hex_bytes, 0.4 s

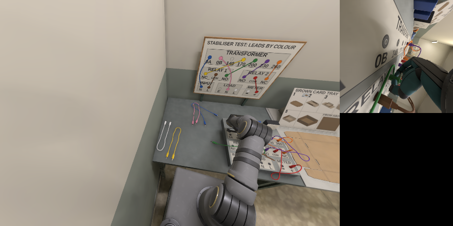R 531 708 294, 13 57 -81, 99 0 16, 2, tips 13 28 91, 15 47 93, 6 38 53. Base. Camera 764, 0 77 64, 100 0 0

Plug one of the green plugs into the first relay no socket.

7CA8097E37F87FF814F2A7BF6D98AD7C390D8C9800800800800800800
